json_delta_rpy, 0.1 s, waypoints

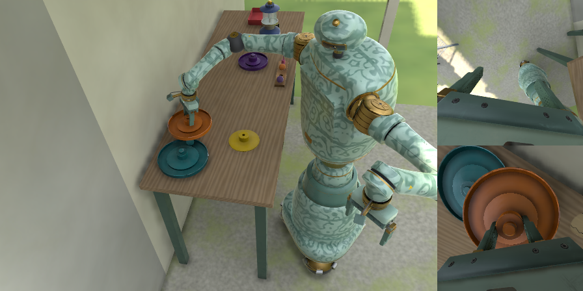R 602 -320 131, 16 2 -99, 16 -99 0, 50. L 268 546 319, 0 0 -100, 29 -96 0, 110. Base. Camera 746 980 1246, -14 -69 -71, -95 30 -10

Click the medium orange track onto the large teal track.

{"right": {"position": {"x": 69.7, "y": 53.8, "z": -8.4}, "rotation": {"roll": -0.2, "pitch": -0.5, "yaw": 14.1}, "grip": 0.37}, "left": {"position": {"x": -0.1, "y": 0.3, "z": -0.2}, "rotation": {"roll": -0.1, "pitch": 0.0, "yaw": 0.0}}, "base": {"forward": 0.4, "left": 0.0, "turn_left": 0.0}}
